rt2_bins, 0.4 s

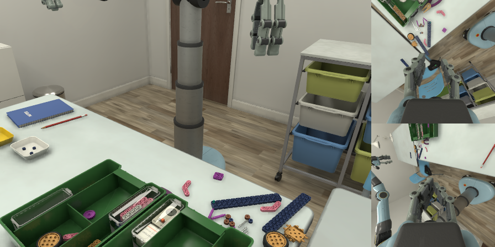R 571 -112 404, 0 76 -65, 0 -65 -76, 0. L 553 596 375, 0 0 -100, -66 -75 1, 38. Camera 1094 833 503, -70 -55 -46, -62 78 1

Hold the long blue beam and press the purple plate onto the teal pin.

0 130 129 132 128 128 128 255 131 130 129 128 128 128 161
